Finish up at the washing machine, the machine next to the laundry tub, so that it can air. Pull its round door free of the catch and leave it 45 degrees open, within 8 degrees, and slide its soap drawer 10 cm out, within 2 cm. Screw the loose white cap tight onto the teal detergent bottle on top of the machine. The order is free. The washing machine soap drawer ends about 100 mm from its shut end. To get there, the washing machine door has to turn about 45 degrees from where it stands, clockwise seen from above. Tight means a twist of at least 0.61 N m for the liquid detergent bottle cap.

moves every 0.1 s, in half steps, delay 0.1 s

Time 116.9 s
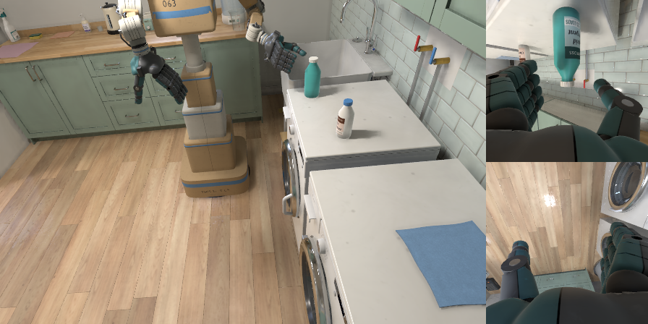C540 R403640527508600500599492493156t500404681i543593684m514593684r486593684l457593684e372578606 L553659634576537447557500582111t500570680i543433684m514433684r486433684l457433684e506624751

R496534508e503528497 L497534503e508540493
R496534508e503528497 L499536503e508540493
R496534508e503528497 L499536503e508542493
R496532508e503528497 L498532501e511540494
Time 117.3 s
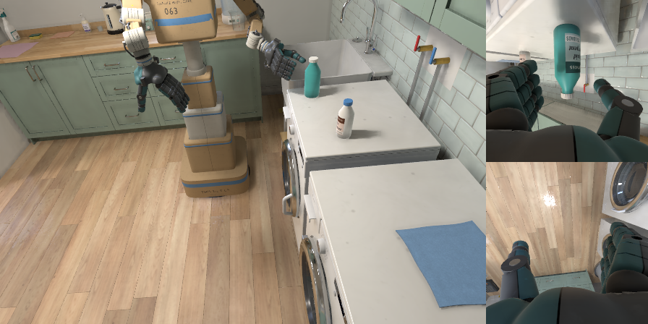C540 R403650527508600500599492493156t500404681i543593684m514593684r486593684l457593684e372589606 L553669634577537447557500582111t500570680i543433684m514433684r486433684l457433684e505636751

R496520508e503524497 L496520501e517532494
hold
hold
hold
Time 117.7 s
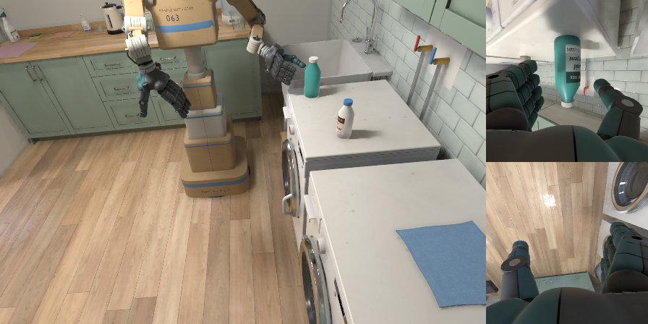C540 R403655527508600500599492493156t500404681i543593684m514593684r486593684l457593684e372594606 L553673633576537447557501582111t500570680i543433684m514433684r486433684l457433684e507639751

R495500508
hold
L506500498t500495500i500504500m500504500r500504500l500504500
L526508484t500494500i500505500m500505500r500505500l500505500
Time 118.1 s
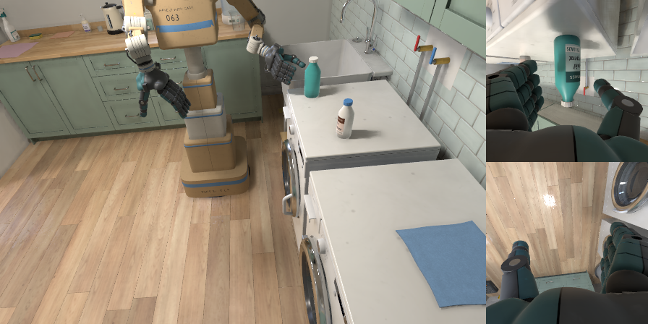C540 R403655527508600500599492493156t500404681i543593684m514593684r486593684l457593684e371594606 L553673633577537447557500582111t500570680i543433684m514433684r486433684l457433684e507639751

L548518469
L567526456t500499500i500501500m500501500r500501500l500501500
L570528452t500491500i500503500m500503500r500503500l500503500
L558524461t500498500
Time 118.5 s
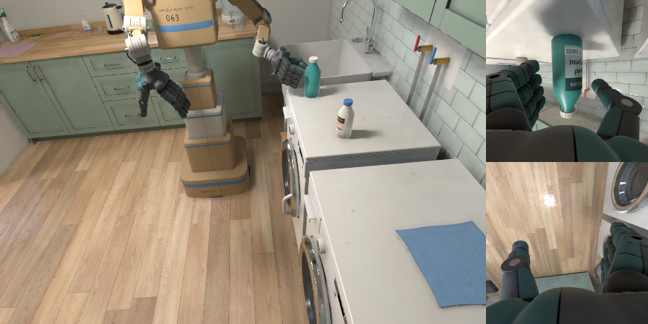C540 R403655527508600500599492493156t500404681i543593684m514593684r486593684l457593684e372594606 L563677627577537447556500583103t500566680i543437684m514437684r486437684l457437684e517638743

L538514475t500491500i500503500m500503500r500503500l500503500
L515504490t500501500
hold
hold
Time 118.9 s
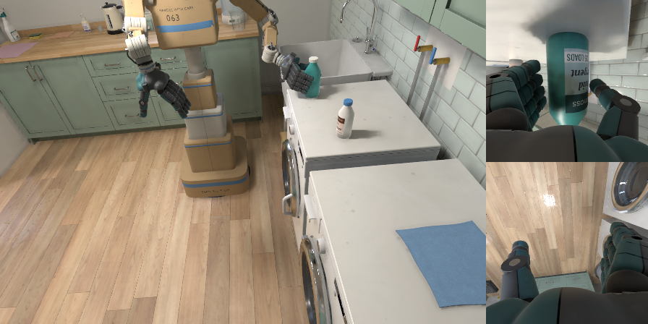C540 R403655526508600500599492493156t500404681i543593684m514593684r486593684l457593684e371595606 L572682620577537447556500583095t500561680i543439684m514439684r486439684l457439684e524637736

hold
R498496507
hold
hold
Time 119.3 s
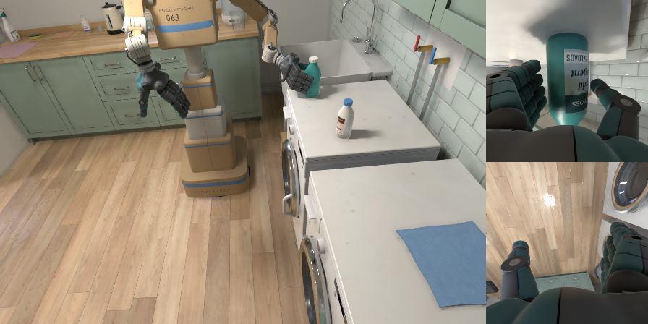C540 R403655527508600500599492493156t500404681i543593684m514593684r486593684l457593684e371594606 L572682620577537447557500582097t500563680i543440684m514440684r486440684l457440684e524637736

L499498503
hold
hold
R499496509t500501500i500499500m500499500r500499500l500499500 L500496500t500499500i500501500m500501500r500501500l500501500
R500496511t500506500i500494500m500494500r500494500l500494500 Lt500493500i500507500m500507500r500507500l500507500
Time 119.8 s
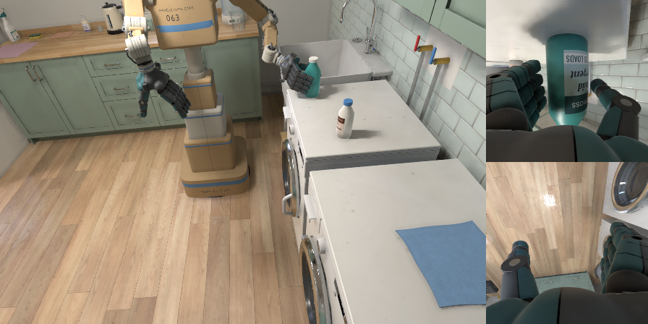C540 R403654527508600500599492493156t500404681i543593684m514593684r486593684l457593684e371594606 L572682620577537447557500582097t500563680i543440684m514440684r486440684l457440684e524637736

R500496511t500511500i500488500m500488500r500488500l500488500 L500496500t500488500i500512500m500512500r500512500l500512500
Rt500511500i500489500m500489500r500489500l500489500 Lt500488500i500512500m500512500r500512500l500512500
Rt500510499i500489499m500489499r500489499l500489499 Lt500488500i500512500m500512500r500512500l500512500
Rt500509499i500489500m500489500r500489500l500489500 Lt500488500i500512500m500512500r500512500l500512500
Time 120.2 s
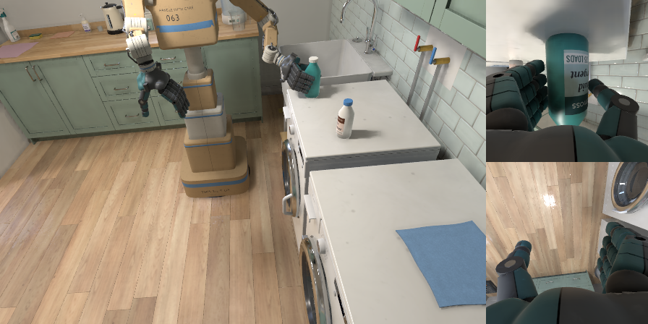C540 R403654527508600500599492493142t500414681i543582684m514582684r486582684l457582684e372595606 L573682620577537447557500583077t500554680i543450684m514450684r486450684l457450684e524637736

Rt500510499i500489500m500489500r500489500l500489500 Lt500488500i500512500m500512500r500512500l500512500
Rt500510499i500488500m500488500r500488500l500488500 Lt500491499i500502499m500502499r500502499l500502499
Rt500511500i500489500m500489500r500489500l500489500 L499496503502500499500t500479497i500505499m500505499r500504499l500505499
R497496510501504497500t500511500i500489500m500489500r500489500l500489500 Lt500469493i500508498m500508498r500508498l500509498
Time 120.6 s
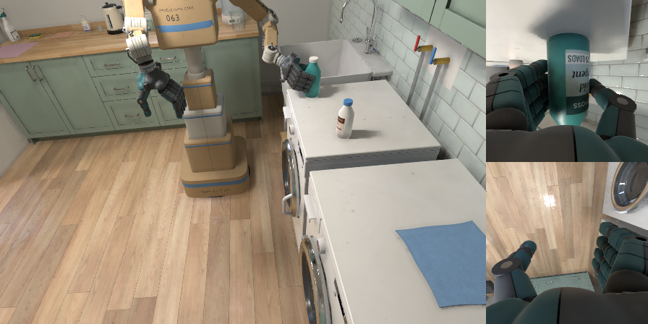C540 R403654527508600500599492493118t500425681i543568684m514568684r486568684l457568684e372595606 L573682620576537447556500583070t500552681i543456684m514456684r486456684l457456684e524637736

R503498514502518495500t500511500i500489500m500489500r500489500l500489500 Li500510498m500510498r500510498
R511498519506534493500t500511500i500489500m500489500r500489500l500489500 L496492501t500470493i500513498m500513498r500513498l500513498
R523498528509550490500t500511500i500489500m500489500r500489500l500489500 L494468500500502500500i500514498m500514498r500514498
R530496534510560488500t500511500i500488500m500488500r500488500l500488500 L488444496500506500500t500472494
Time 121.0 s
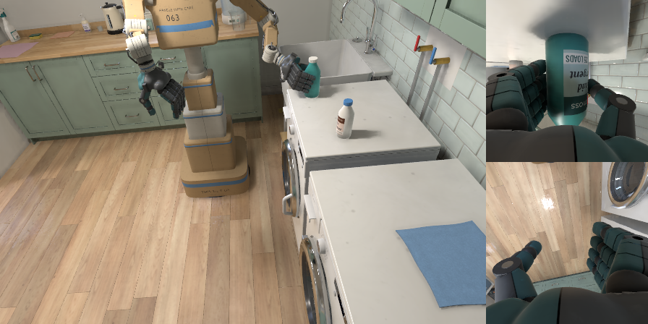C540 R406655529512599501596489474094t500436681i543556684m514556684r486556684l457556684e371599607 L573682620576538448557500582068t500548680i543454684m514454684r486454684l457454684e526636736

R531498537511562485500t500511500i500488500m500488500r500488500l500488500 L456450480500516500500
R532498535511560485500t500511500i500495500m500495500r500495500l500495500 L425470464499528498500
R523500528511548489500t500512500i500495500m500495500r500495500l500495500 L408486454499534498500
R516500520508534493500t500500499i500499500m500499500r500499500l500499500 L407496452500536500500
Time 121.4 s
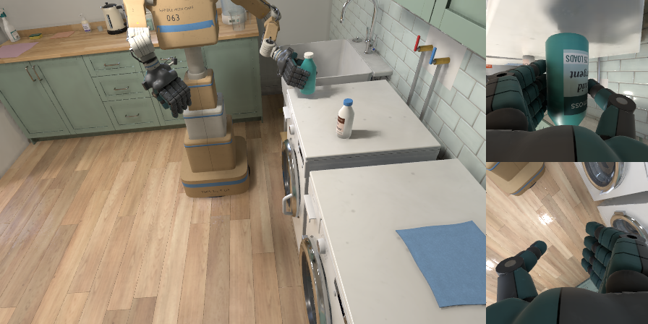C540 R413655535522598501573484433073t500446681i543545684m514545684r486545684l457545684e370610611 L561674614568537437569499573068t500548680i543454684m514454684r486454684l457455684e524636738

R509498512504518494500t500506499i500495499m500495499r500495499l500495499 L406500450500538500500
Rt500502500i500498500m500498500r500498500l500498500 L408502449499538498500
R498496505500500500500t500505500i500498500m500498500r500498500l500498500 L406502450499538498500
Rt500505500 L406502450500538500500
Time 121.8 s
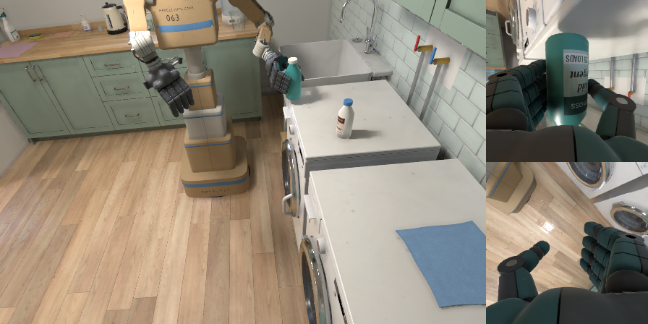C540 R415655537525597501564484425065t500451680i543542683m514542683r486542683l457542683e370612612 L541675603549537421585498552068t500548680i543454684m514454684r486454684l457455684e514644738

Rt500510498i500495499m500495499r500495499l500495499 L407502452500540500500
Rt500502500i500499500m500499500r500499500l500499500 L406504450500540500500
Rt500501500 L406506450502540499500
R499496503i500502500m500502500r500502500l500502500 L406506450502540499500
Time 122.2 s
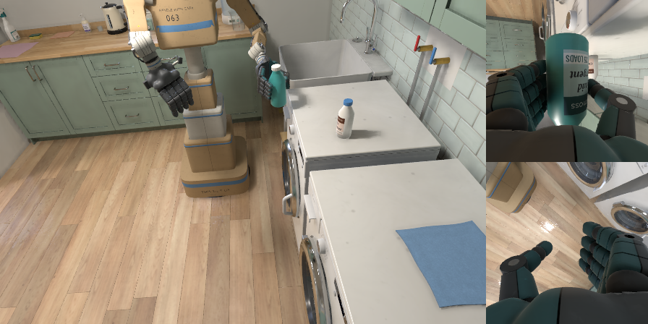C540 R415655537525597501564484425057t500457680i543540683m514540683r486540683l457540683e370612612 L521676592526537411596496527068t500548680i543454684m514454684r486454684l457455684e506651733

L406506450502540499500
Ri500501500m500501500r500501500l500501500 L406506450502540499500
L406506448502540499500
L408508449503540497500
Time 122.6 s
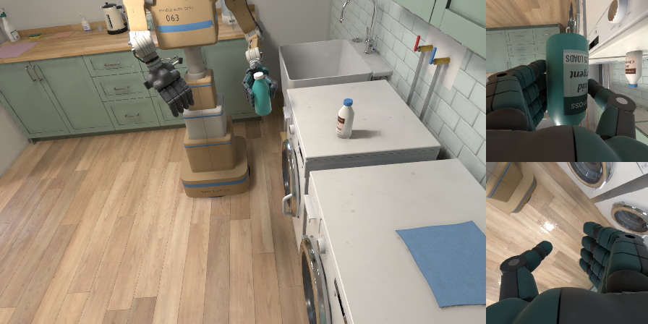C540 R415655537525597501564484425060t500456680i543541683m514541683r486541683l457541683e371611612 L501679580502538407600493500068t500548680i543454684m514454684r486454684l457455684e499657724

L408508449503540497500
L406508450504540499500
L406510450504538499500
L408510449503538497500
